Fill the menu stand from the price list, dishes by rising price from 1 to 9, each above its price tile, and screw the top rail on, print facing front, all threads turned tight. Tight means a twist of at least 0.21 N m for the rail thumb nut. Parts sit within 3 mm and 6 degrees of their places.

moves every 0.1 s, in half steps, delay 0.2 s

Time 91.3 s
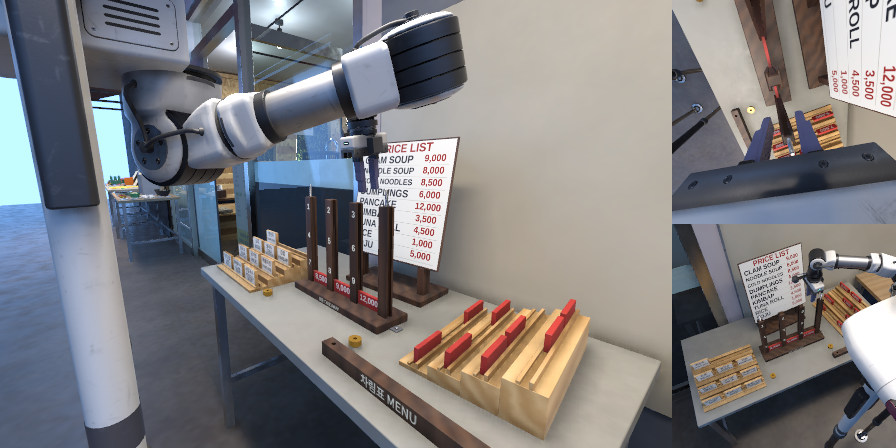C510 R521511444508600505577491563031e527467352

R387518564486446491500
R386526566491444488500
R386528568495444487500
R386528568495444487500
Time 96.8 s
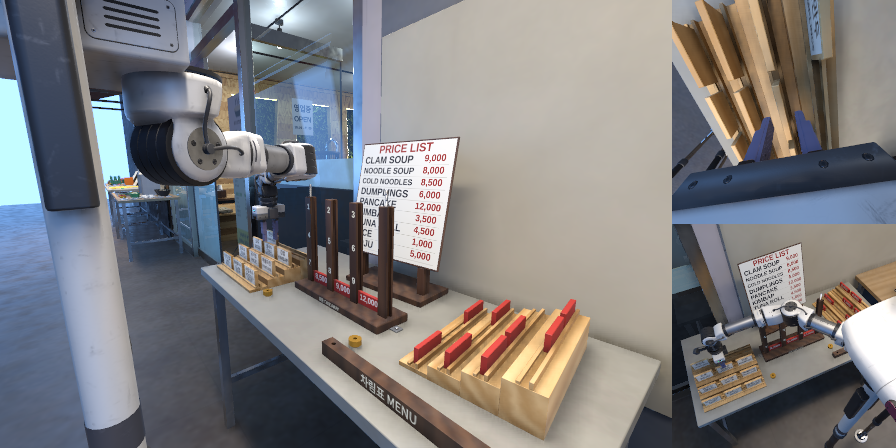C510 R440568539500600500580500560031e477494458

R500518500
hold
R500500500
hold
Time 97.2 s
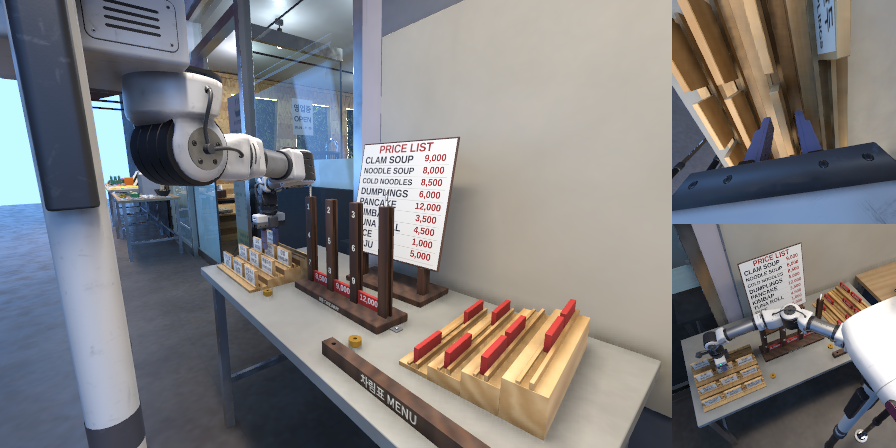C510 R439574539500600500580500560031e476498458

hold
R500500500500500500469
hold
hold
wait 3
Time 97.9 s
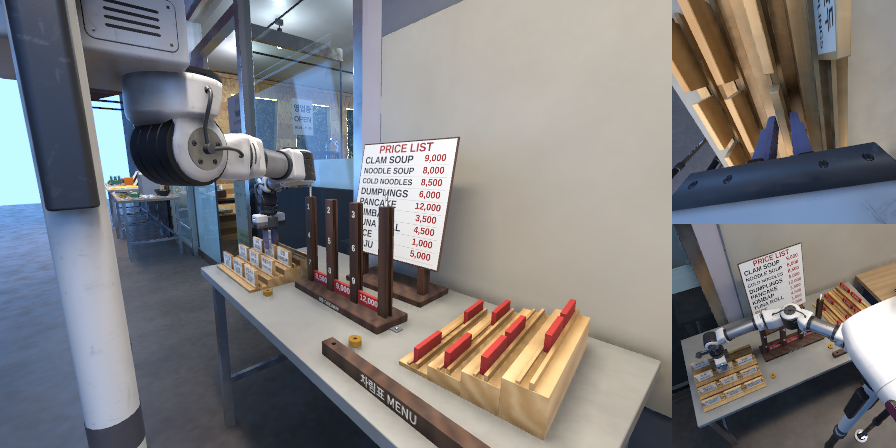C510 R439574539500600500580500560011e476498458

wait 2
R500484500
R500464500
R500428500
R500400498e513456495
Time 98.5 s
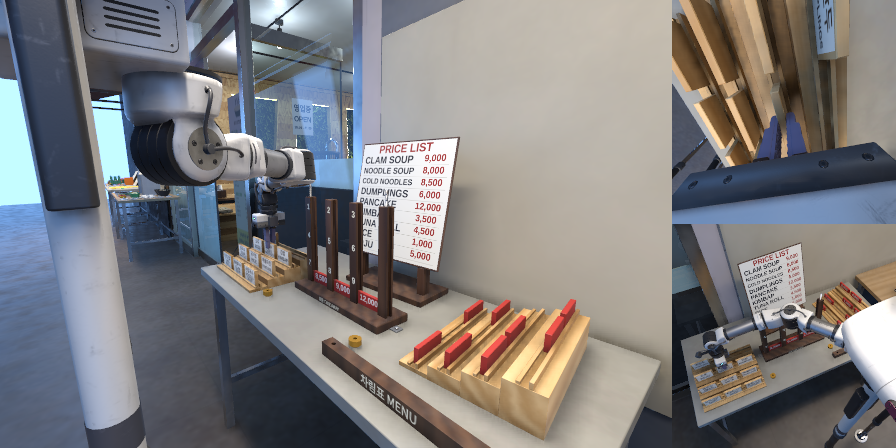C510 R439573539500600500580500560009e476498458

R503376495
R509370490
R517368479
R526370469
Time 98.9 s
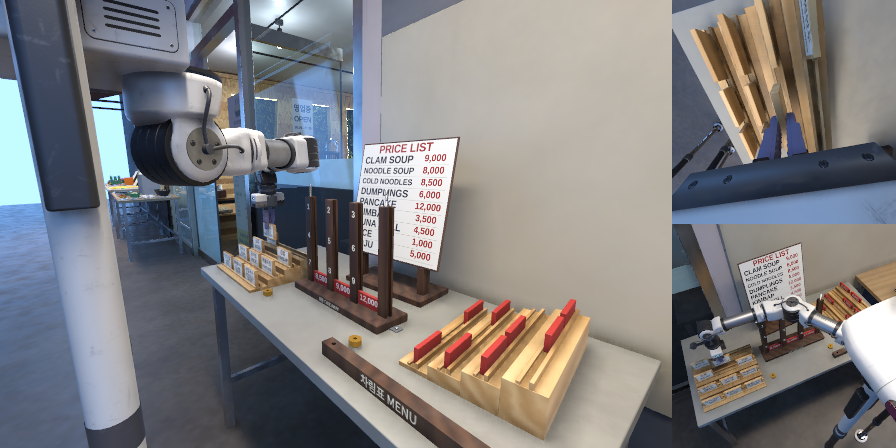C510 R440552538500600500580500560009e479489457

R539378458
R549386448
R560400436
R568408428
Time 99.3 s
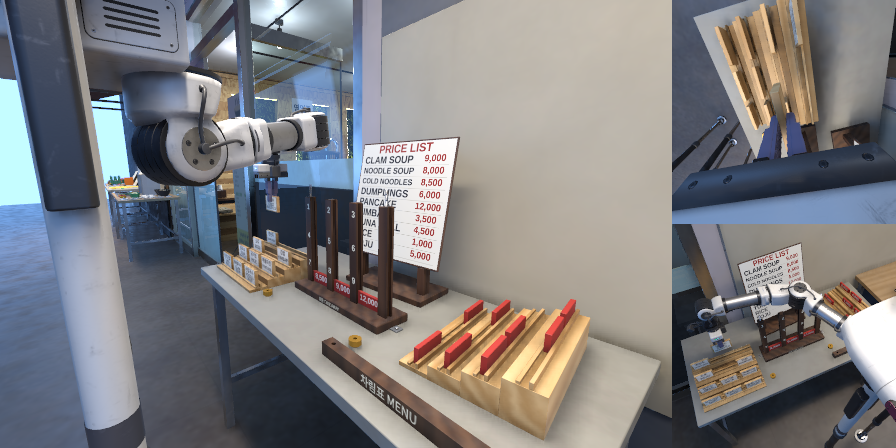C510 R446526532500600500580500560009e486476453

R574420419
R579428416
R582436412
R582438412498502500500
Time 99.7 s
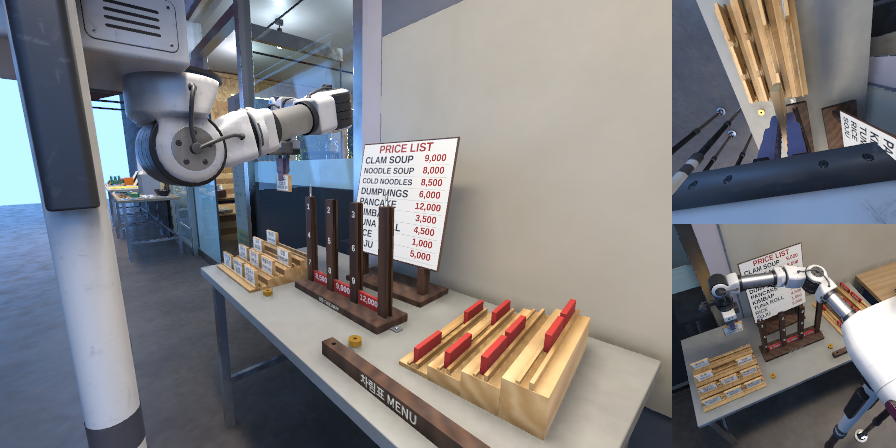C510 R458510519500600501580500560009e500466440

R582438412
R584442411e551484413
R584470411
R581508418
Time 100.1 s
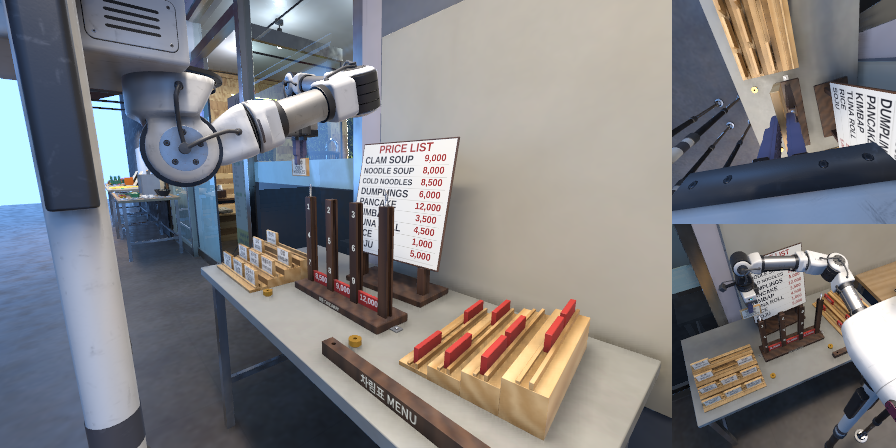C510 R476495500500600501580500560009e512459423

R556558445
R529590474
R508586494
R502558499
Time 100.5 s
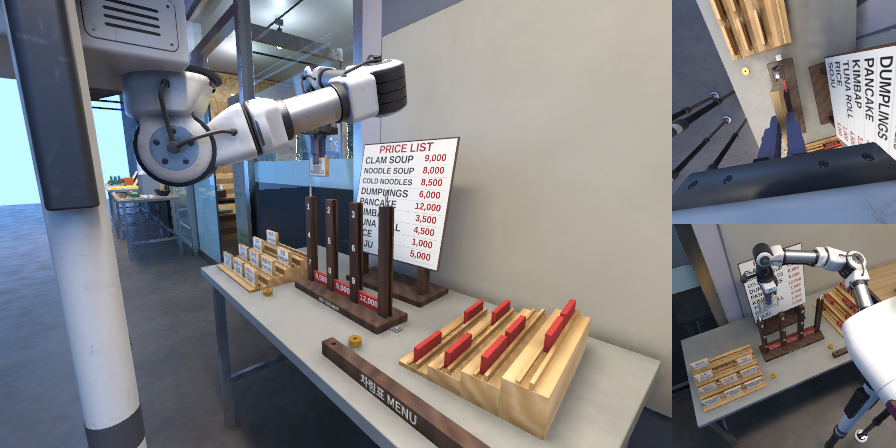C510 R490499486500600500580500560009e523462406

R500526500
hold
hold
R500500500
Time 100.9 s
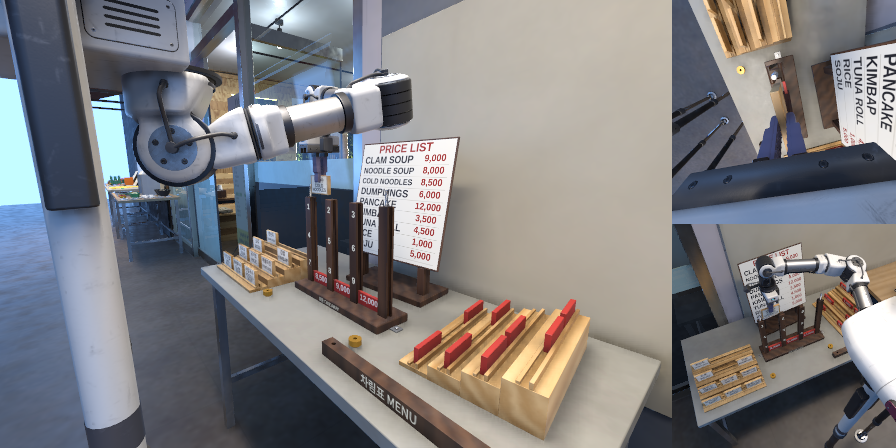C510 R490509486500600500580500560009e525468404

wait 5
R500506502505500503500
R499510504510500509500
R500516502510500509500
R500516500507500506500
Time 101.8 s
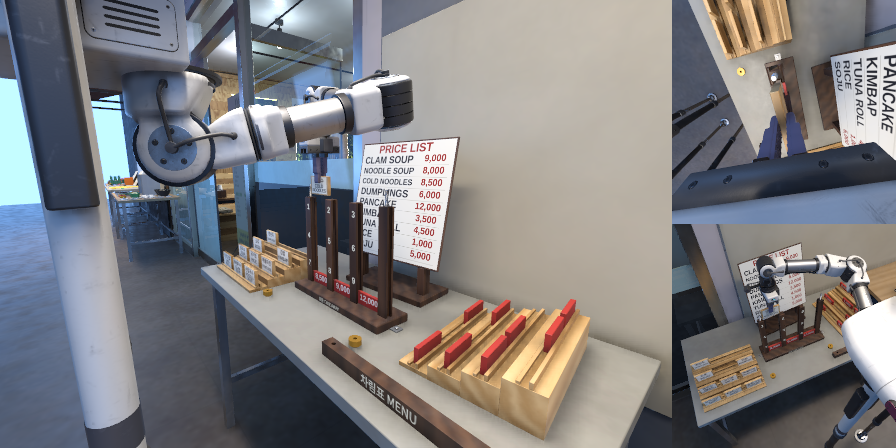C510 R490510486498600502580500560009e526469404

R501518496
R503518495499500498500
R500526498493500494500
R499538504486500491500
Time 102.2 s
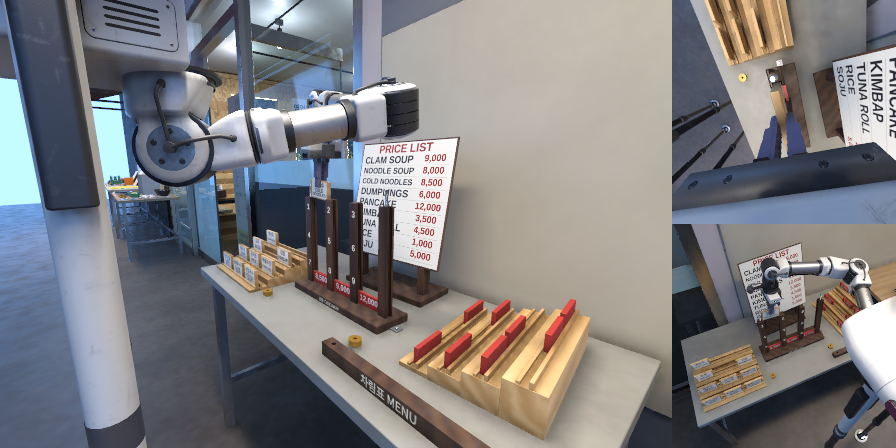C510 R490513486495600507580500559009e527473401

R499562504488500491500
R500574502
R500554500
hold
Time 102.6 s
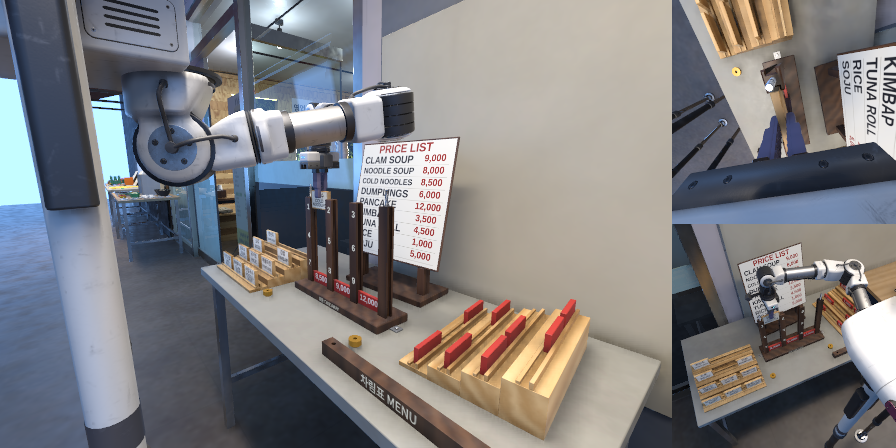C510 R490521486500600500580500560009e526473405

hold
hold
R502502500503500497509
R502506500506500491500
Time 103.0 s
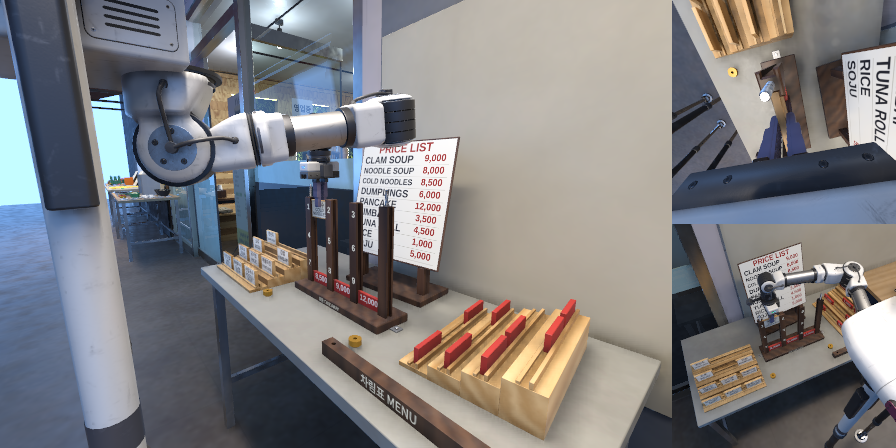C510 R490528486500600500580500560009e527477404

R504512501512500484500
R503518503516500477500
R505522503518500473509
R505520503518500473509e502496492
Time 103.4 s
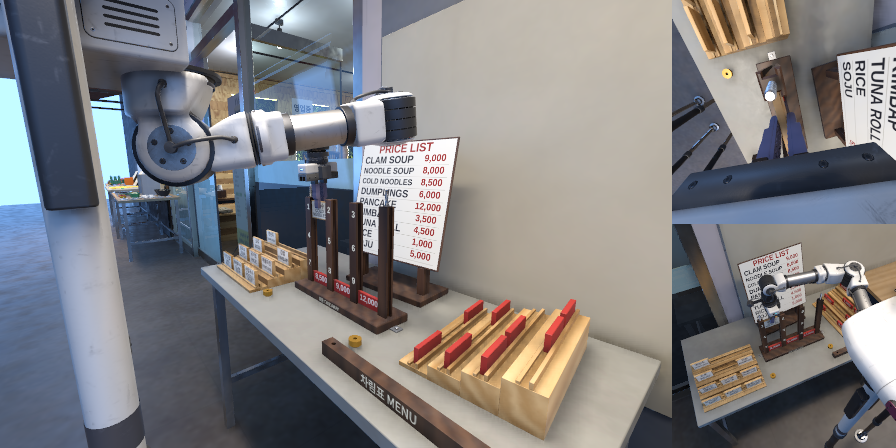C510 R490529486507600505580492560011e527476404

R505520503520500476509
R505522503520500476500
R505534503518500477509
R505548503513500480500
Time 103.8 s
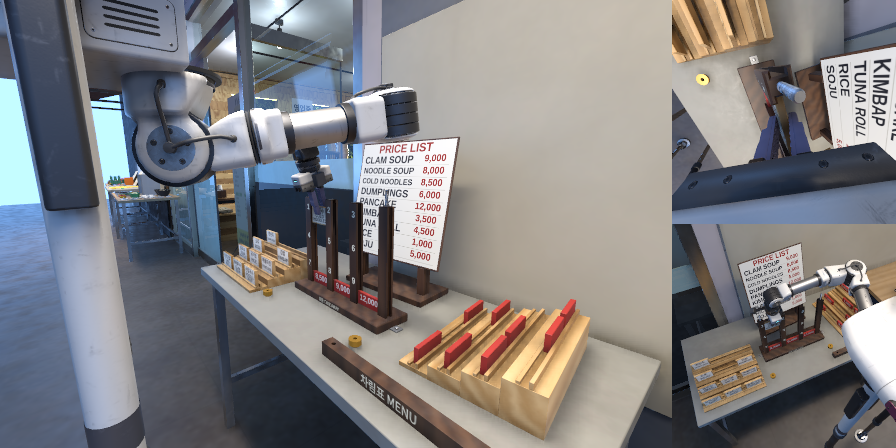C510 R490533486523596518576471557015e527475402

R505570503507502487509
R506588501
R506598501
R505600503
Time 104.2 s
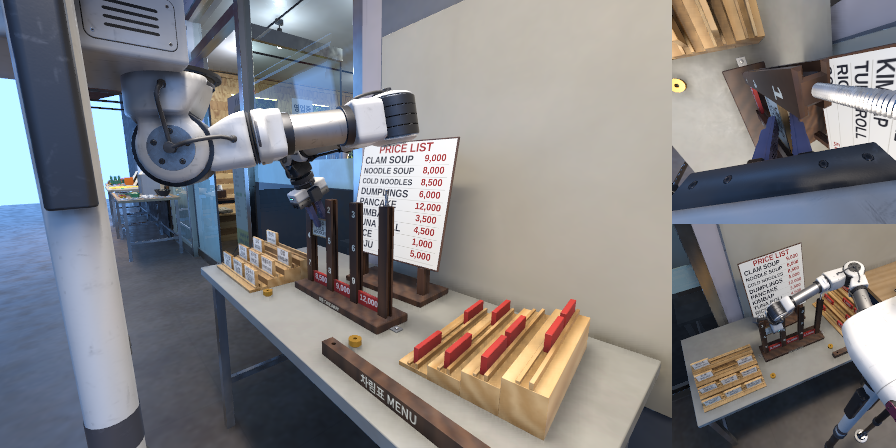C510 R491541487533591525573458555017e527476403

R505600503502500499509
R505596503
R506578501
R506556501500500498500
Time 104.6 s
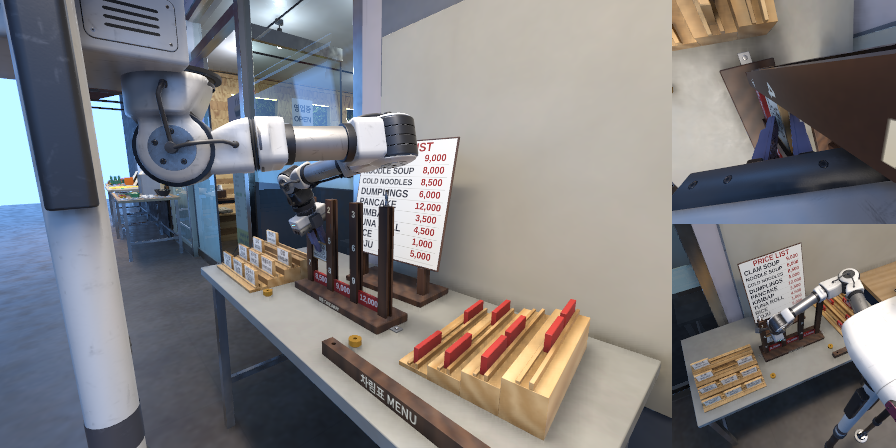C510 R491562486533591525573459554018e528486405

R506532501
hold
hold
R505506503500500500513
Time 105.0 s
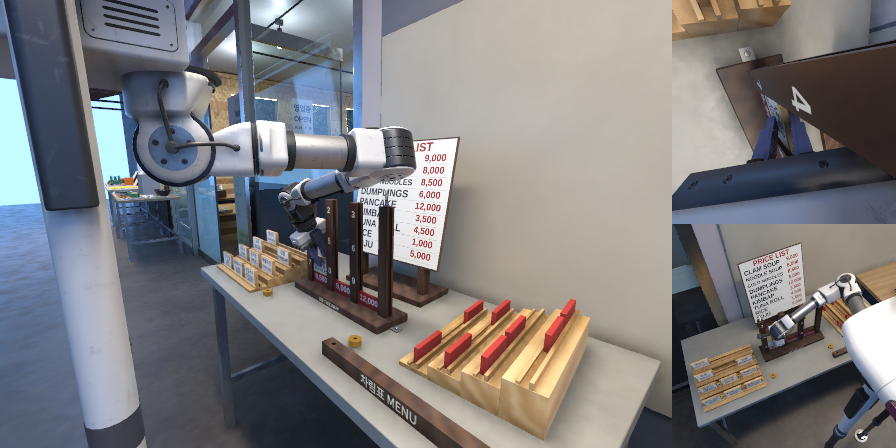C510 R491571486533591525573458554018e527492406

hold
hold
R505504503500502498500
R503504503
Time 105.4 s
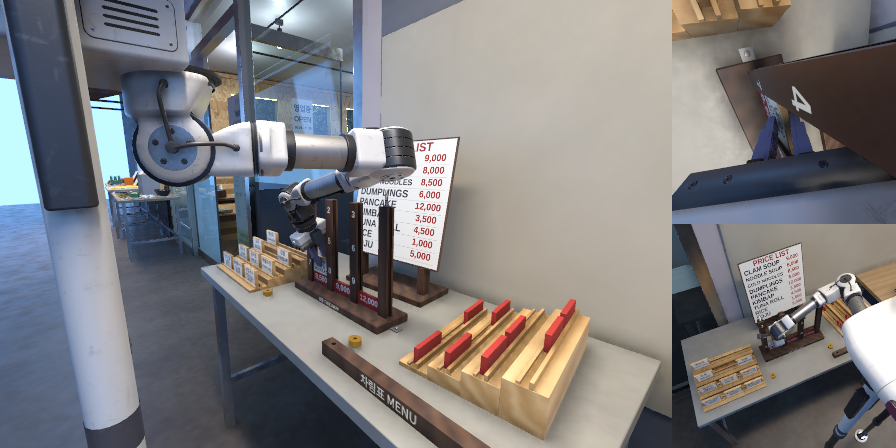C510 R491572486533591525573458555018e527492406

hold
hold
hold
hold
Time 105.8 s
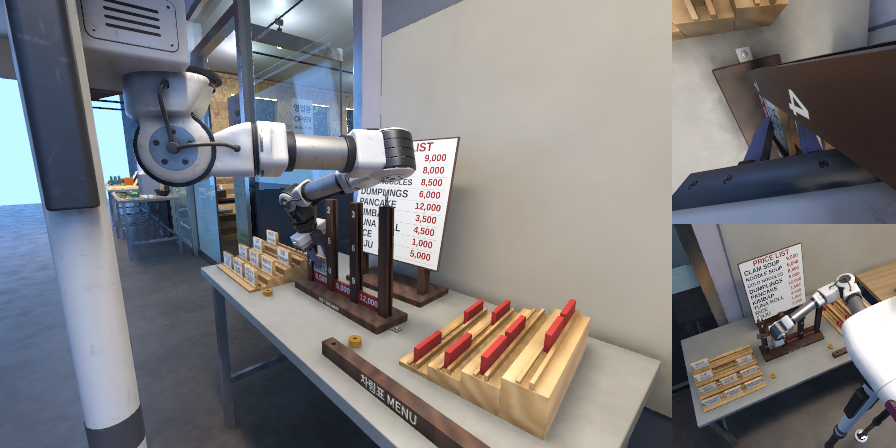C510 R491572487534591525573458554031e527492406

R500484500
R500464500
R500430500
R500402500
R498378500
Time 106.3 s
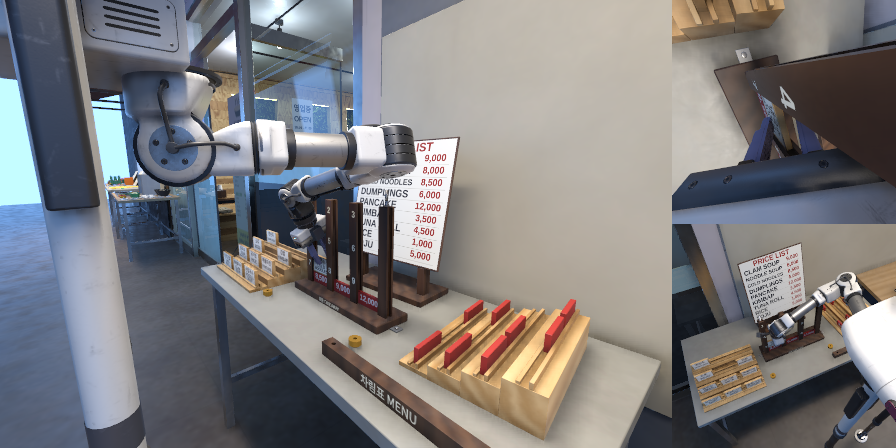C510 R491567487534591525573458554031e527491406

R498370500e500438484
R498366501498500501500
R498368500494500507500
R498372500488500518500
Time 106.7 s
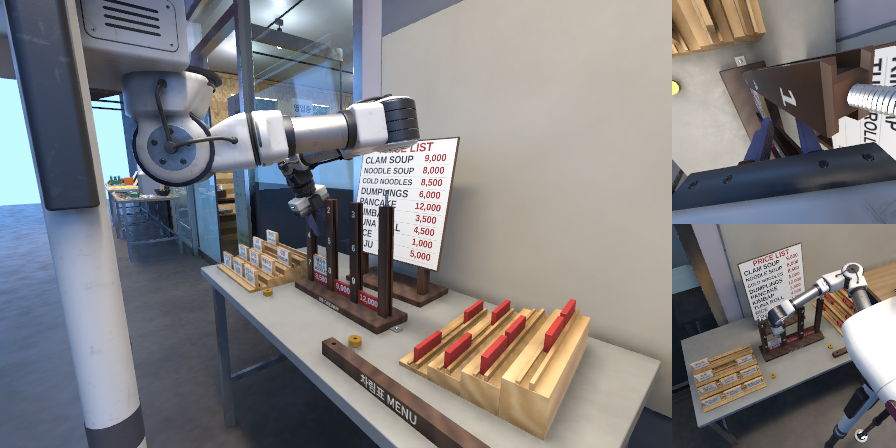C510 R491543487534591525573458554031e528479403

R496382499482500527500
R490394500476500533500
R475410500476500533500
R441444505476500531500
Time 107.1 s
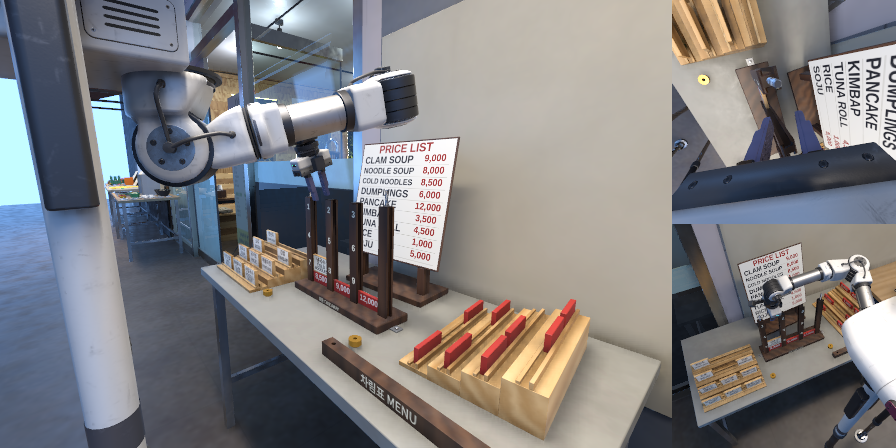C510 R491518486521596516577473557031e526468401

R407484511480500526500
R390530515488500516500
R387562517494500507500e476530568
R391578518
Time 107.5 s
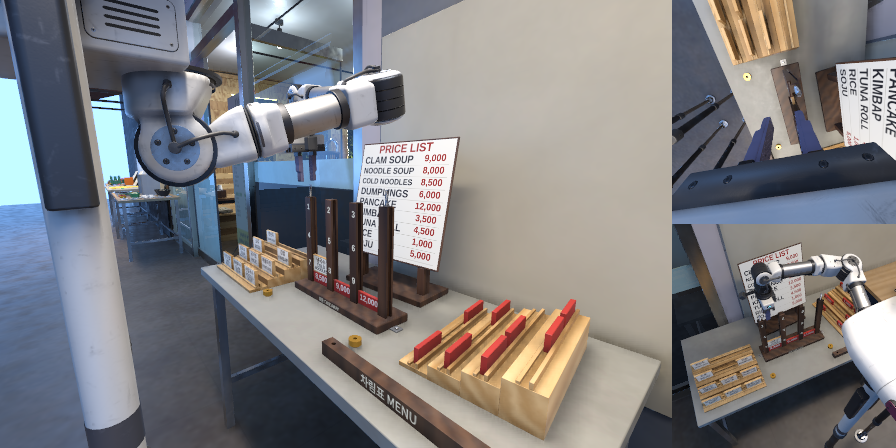C510 R478509488501600501580498560031e523465409

R394582523
R397584527
R402586535
R407588540
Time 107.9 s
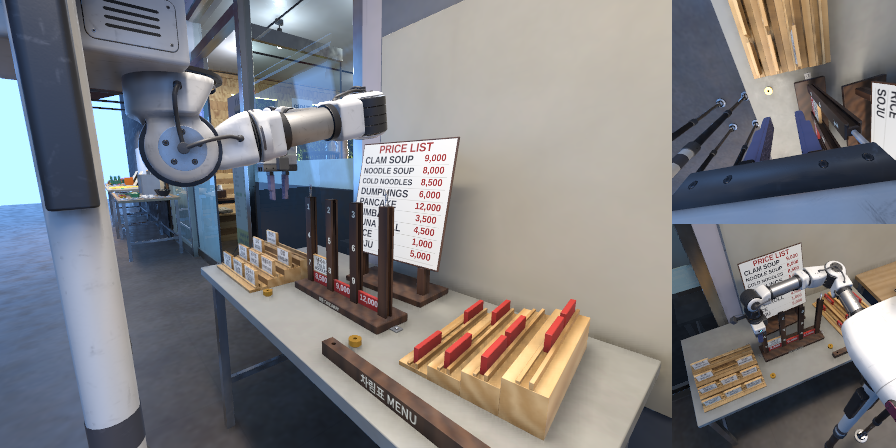C510 R456524491500600499580500560031e517471423

R411590545
R416592550
R421594558
R426594563
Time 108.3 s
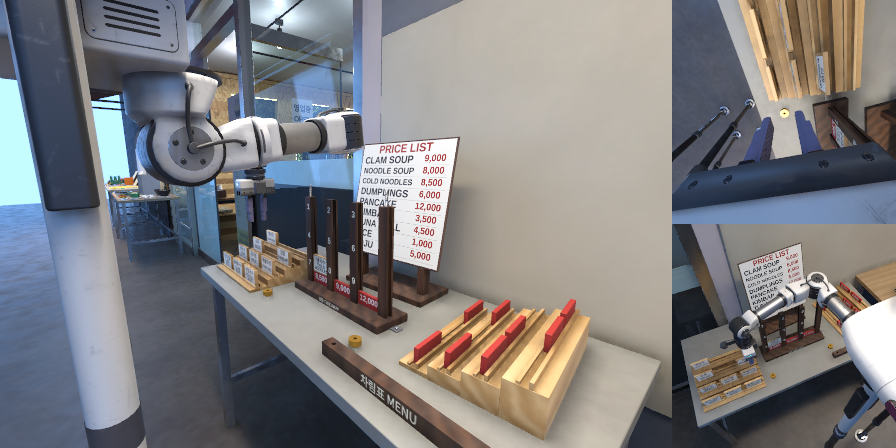C510 R437542499501600499580500560031e506478438

R431594566
R439588568
R446580563503500503500
R462560549
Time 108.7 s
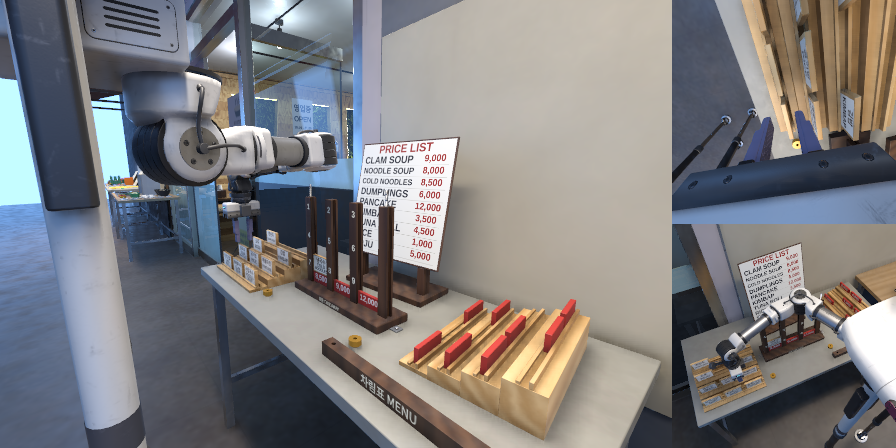C510 R422561511501600499580500560031e490488451

R478538532
R492518517
hold
hold
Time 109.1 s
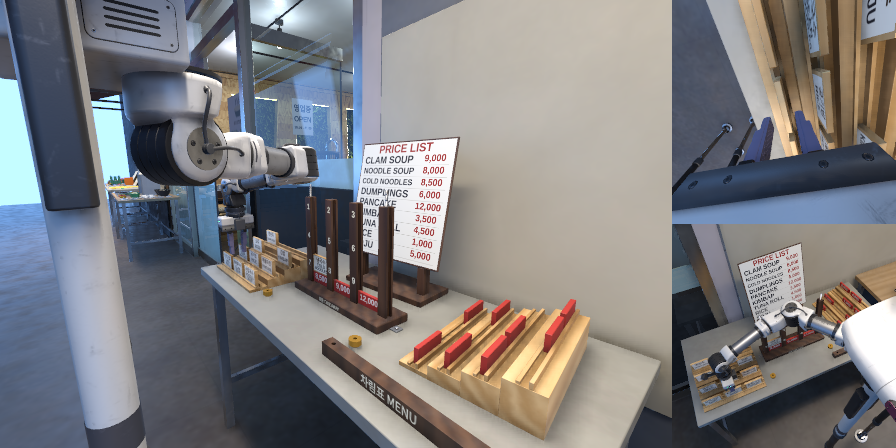C510 R415573520500600500580500560031e478496457

R500498500
hold
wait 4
R500510500
R500522500
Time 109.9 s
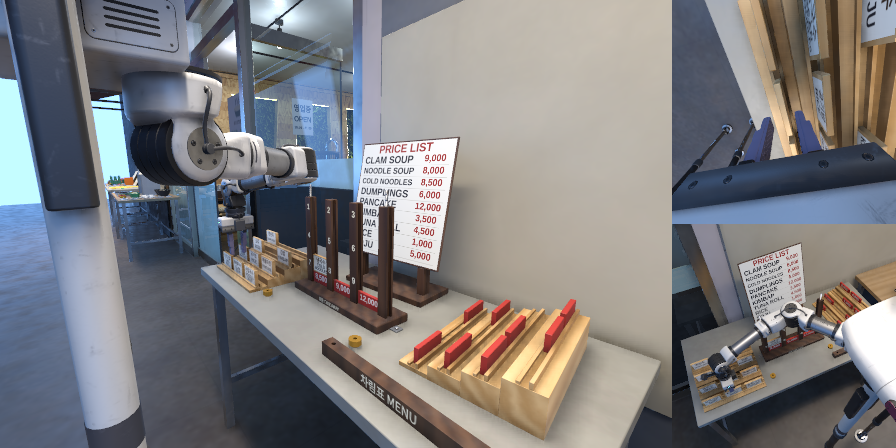C510 R415573520500600500580500560031e478497458

R500540502
R500548502
R500546502
R500532500
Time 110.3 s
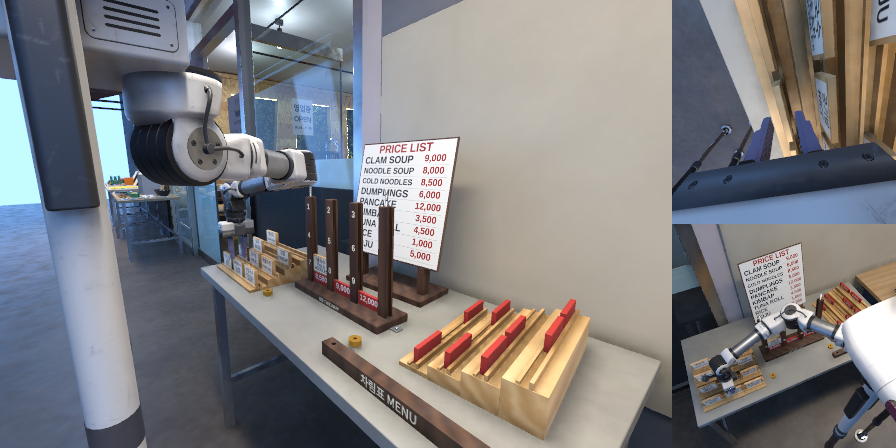C510 R415578520499600500580500560031e477499458

R500516500
hold
hold
hold
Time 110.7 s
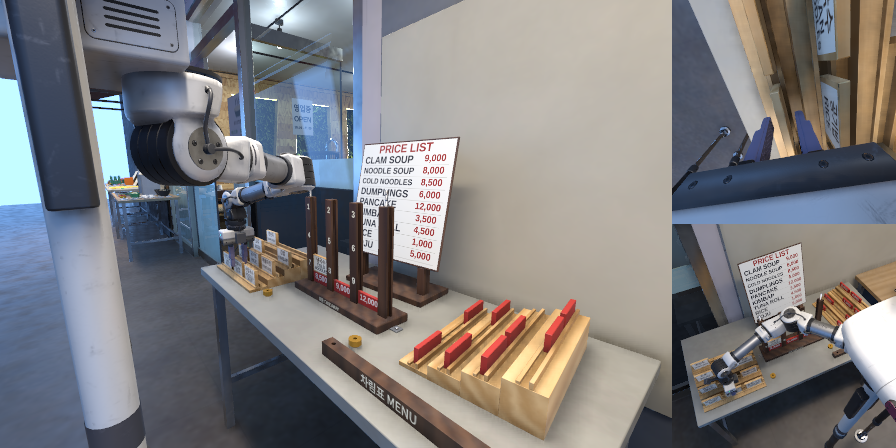C510 R414584520500600500580500560031e476502458

R502500500500498498469
hold
R500500500500500500500
hold
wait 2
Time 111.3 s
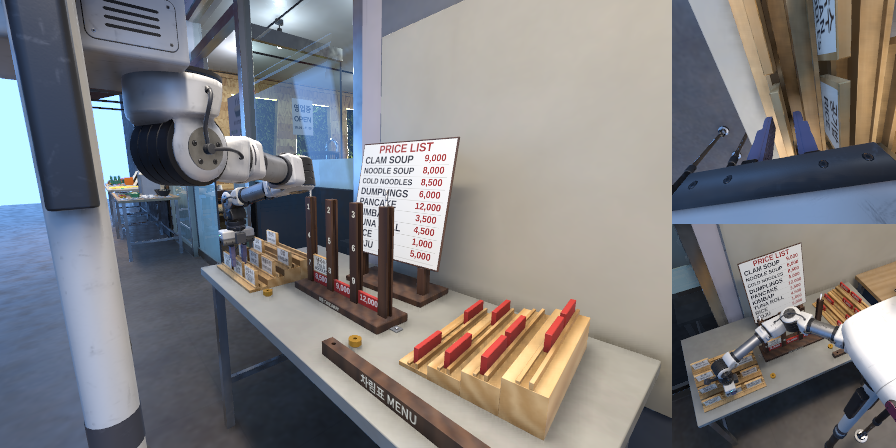C510 R415584520500600500580500560019e476502458

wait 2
R500484500
R500464500
R505428497
R512400491
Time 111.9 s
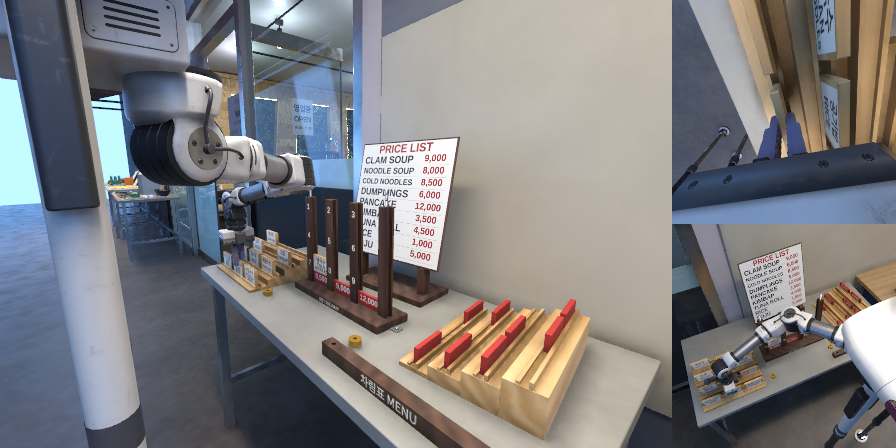C510 R415583520500600500580500560009e476502458

R529382480e545444482
R548382468
R570396455
R584408446
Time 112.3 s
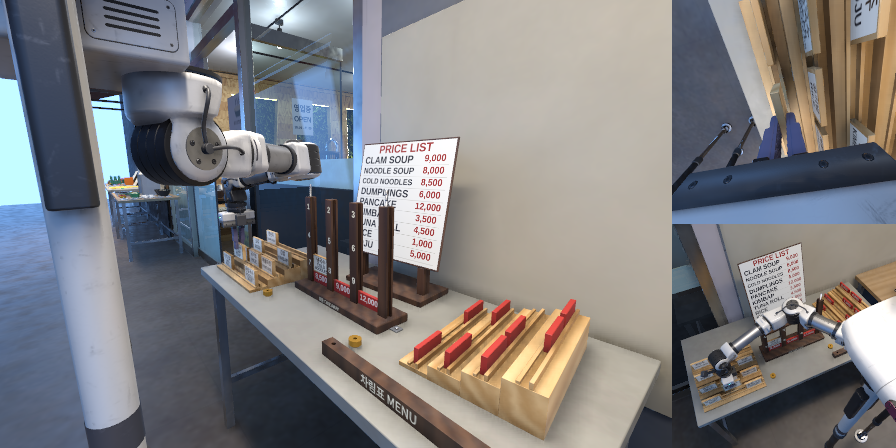C510 R417565518500600501580500560009e482493456

R594420440
R599428437
R601430435
R601430435
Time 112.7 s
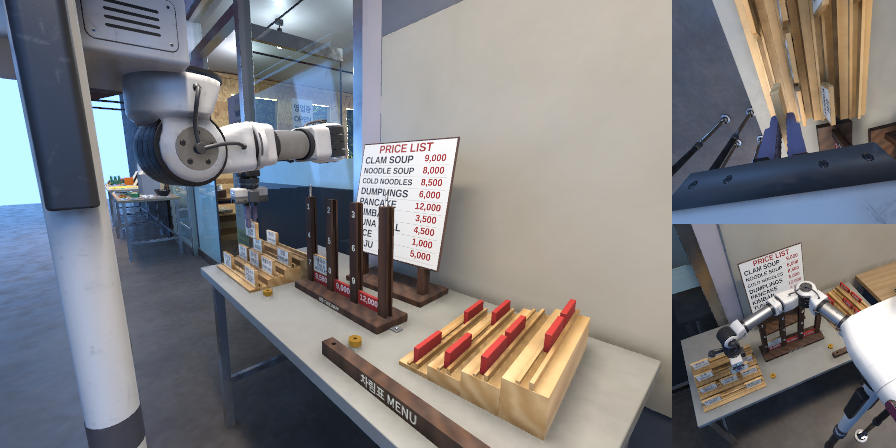C510 R433546509500600501580500560009e498482446

R603430438
R603430438496500499500
R601430435e552476409
R601430435
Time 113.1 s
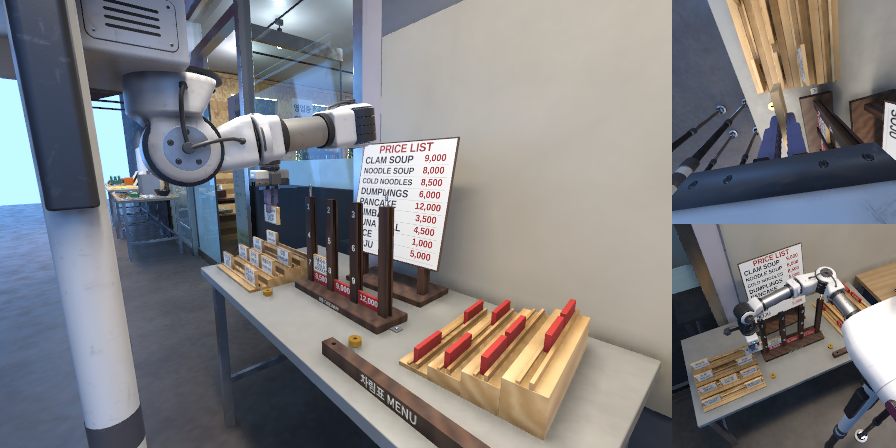C510 R451533498500600501580500560009e513475429

R601430437
R601430437
R601430437
R601430437
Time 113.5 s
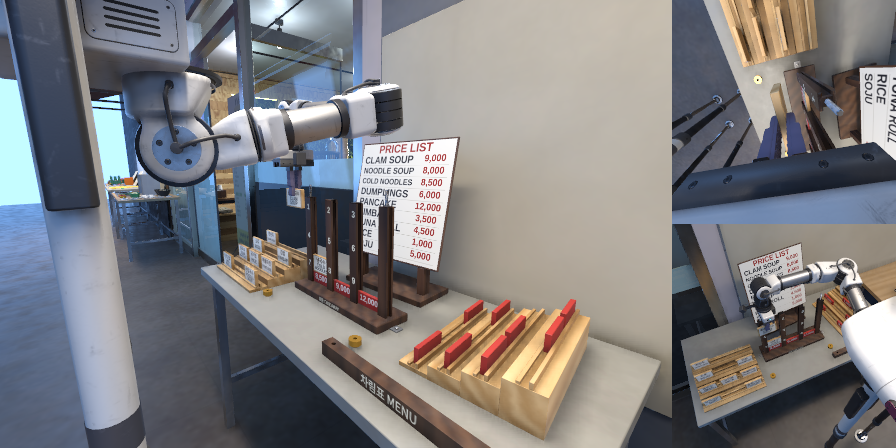C510 R474517484500600500580500560009e523470410

R601430437e506452403
R596438440e501454408
R579486453500502498500
R555540468
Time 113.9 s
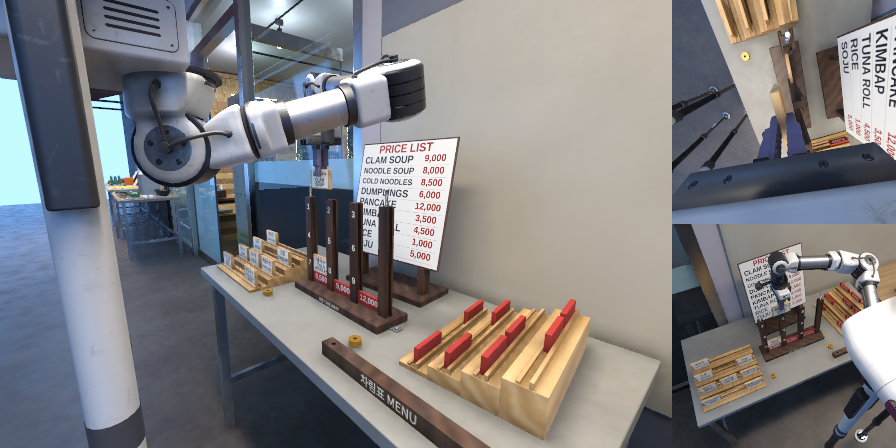C510 R492505473499600500580500560009e528464390

R528562484
R510550494
R500526500
hold
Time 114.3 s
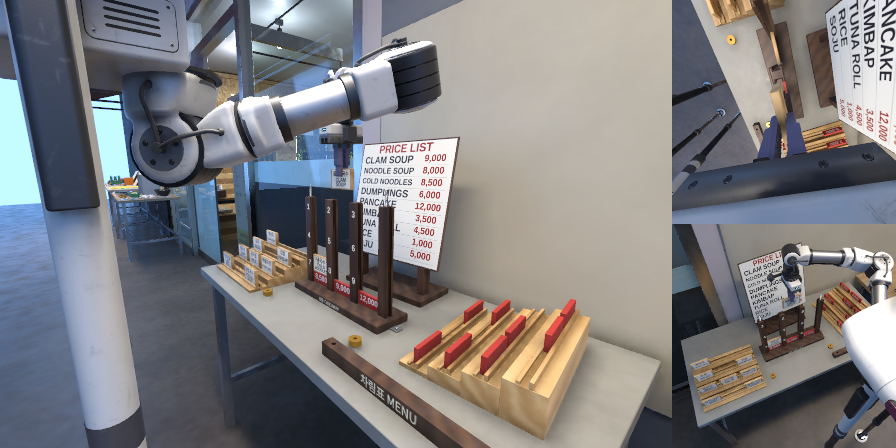C510 R506506464500600500580500559009e529465379

hold
hold
hold
hold
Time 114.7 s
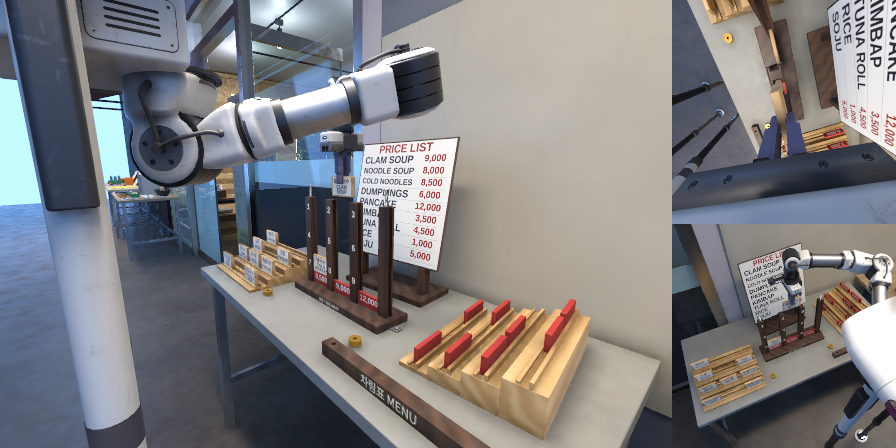C510 R506509464500600500580500560009e530466379

hold
R500502502493498496500
R500506502488498491500
R497512503488498491500
R497518503
R497518503
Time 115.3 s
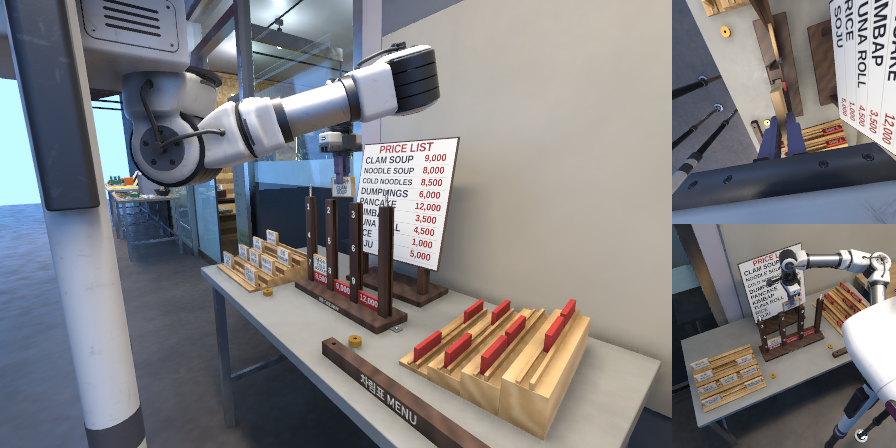C510 R506510465504600495580500560009e529465381

R497520503502500500500
R500526500507500506500
R503538497512500509500
R505560497512500509500
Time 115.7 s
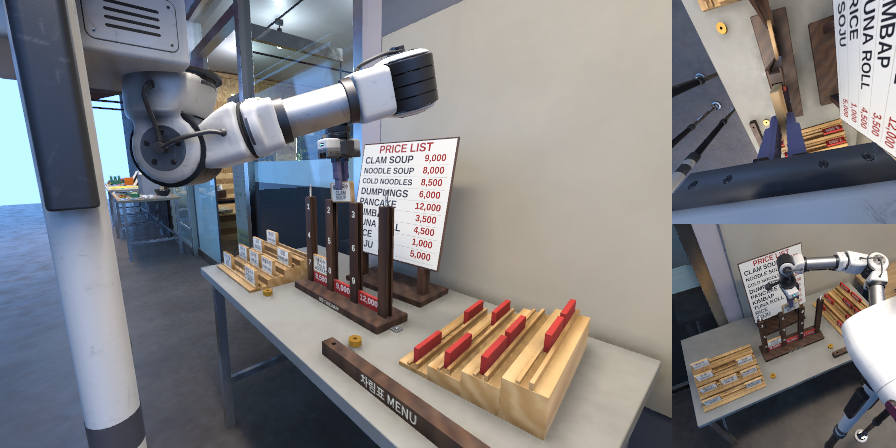C510 R506514465505600494580500561009e529465384

R502572499
R500554500
hold
hold
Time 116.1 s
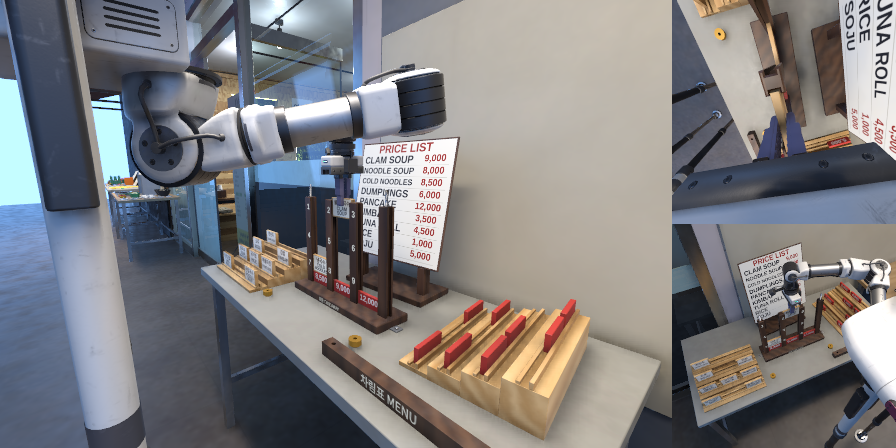C510 R506526465500600500580500561009e531473379

hold
hold
R502504500503500497509
R502506500506500491500
R502512500512500484500
